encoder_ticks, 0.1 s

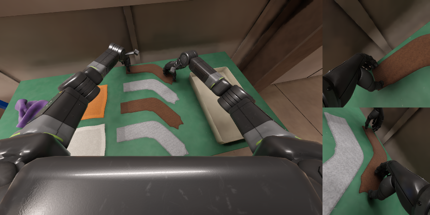R joints 58 15 -56 57 60 -55 -16, 622 -58 846, 0 0 -100, 70 71 0, 58, tips 15 10 124, 21 83 125, 4 83 125, -12 84 122, -28 86 109. L joints 68 15 -63 33 43 -49 31, 714 241 846, 0 0 -100, -99 -16 0, 49, tips 15 -15 124, 21 -79 125, 4 -79 125, -12 -80 122, -27 -82 109. Torso joints 332. Base. Head 0 60. Camera 68 0 1406, 48 0 -88, 0 -100 0
2711,2215,1415,2698,2727,1422,1867,58,15,10,124,21,83,125,4,83,125,-12,84,122,-28,86,109,2819,2224,1336,2420,2532,1494,2401,49,15,-15,124,21,-79,125,4,-79,125,-12,-80,122,-27,-82,109,332,0,0,2048,2048,2733

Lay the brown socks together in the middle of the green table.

2711,2215,1414,2697,2727,1423,1866,58,15,10,124,21,83,125,4,83,125,-12,84,122,-28,86,109,2818,2223,1336,2419,2529,1495,2406,50,15,-14,124,21,-80,125,4,-79,125,-12,-80,122,-27,-82,109,332,0,0,2048,2048,2733
